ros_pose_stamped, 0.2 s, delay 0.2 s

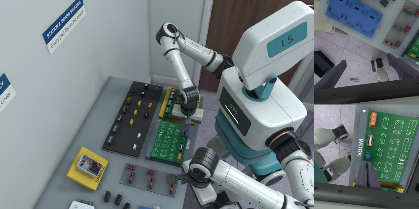R 294 -101 37, 0 0 -100, 82 -58 0, 5. L 436 251 190, 0 0 -100, 0 -100 0, 128. Base. Camera 659 508 1040, -23 -62 -75, -94 34 0
right_pose: {position: {x: 0.2938, y: -0.1012, z: 0.0370}, orientation: {x: 0.888, y: 0.461, z: -0.003, w: 0.001}}
right_gripper: {position: 0.0047}
left_pose: {position: {x: 0.4360, y: 0.2506, z: 0.1902}, orientation: {x: 1.000, y: 0.001, z: 0.000, w: 0.000}}
left_gripper: {position: 0.1280}
base: {forward: 0.0000, left: 0.0000, turn_left: 0.000}

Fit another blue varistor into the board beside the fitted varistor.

right_pose: {position: {x: 0.2947, y: -0.1012, z: 0.0293}, orientation: {x: 0.888, y: 0.460, z: -0.003, w: 0.001}}
right_gripper: {position: 0.0000}
base: {forward: -0.0001, left: 0.0000, turn_left: 0.000}
